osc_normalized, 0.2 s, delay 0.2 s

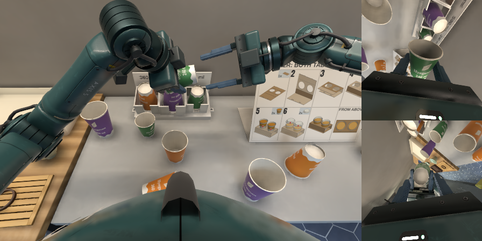R 476 -70 318, 15 91 -39, -65 -21 -73, 62. L 482 3 295, 54 -37 -76, 84 14 53, 57. Base. Head 0 49. Camera 107 -1 553, 66 0 -75, 0 -100 0

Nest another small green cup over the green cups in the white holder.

[0.000, 0.081, -0.023, -0.004, -0.002, -0.004, -0.04, 0.000, 0.000, 0.000, 0.000, 0.000, 0.000, -0.02, 0.000, 0.000, 0.000, 0.000, 0.000]
